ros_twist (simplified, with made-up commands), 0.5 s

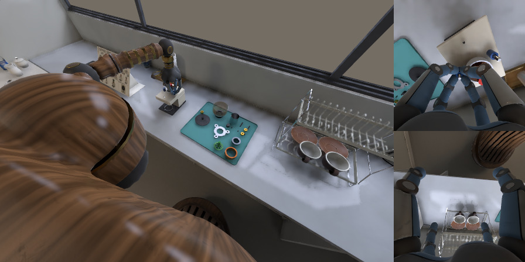R 365 -469 1303, 0 0 -100, 61 79 0, 195, tips 0 -110 179, 109 0 179, 0 109 179, -109 0 179. L 626 618 1052, 0 0 -100, -31 95 0, 12, tips 0 16 178, 16 0 178, 0 -16 179, -16 0 178. Base. Camera 93 42 1654, 47 33 -82, 57 -82 0

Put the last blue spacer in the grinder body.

right_twist: {linear: {x: 0.000, y: 0.000, z: 0.000}, angular: {x: 0.00, y: 0.00, z: 0.00}}
right_gripper: {position: 0.195}
right_thumb: {thumb_x: 0.000, thumb_y: 0.000, thumb_z: 0.000}
right_index: {index_x: 0.000, index_y: 0.000, index_z: 0.000}
right_middle: {middle_x: 0.000, middle_y: 0.000, middle_z: 0.000}
right_ring: {ring_x: 0.000, ring_y: 0.000, ring_z: 0.000}
left_twist: {linear: {x: 0.001, y: 0.000, z: 0.002}, angular: {x: 0.00, y: 0.00, z: 0.00}}
left_gripper: {position: 0.017}
left_thumb: {thumb_x: 0.000, thumb_y: 0.012, thumb_z: 0.004}
left_index: {index_x: 0.012, index_y: 0.000, index_z: 0.005}
left_middle: {middle_x: 0.000, middle_y: -0.012, middle_z: 0.005}
left_ring: {ring_x: -0.010, ring_y: 0.000, ring_z: 0.005}
cmd_vel: {linear: {x: 0.000, y: 0.000}, angular: {z: 0.000}}
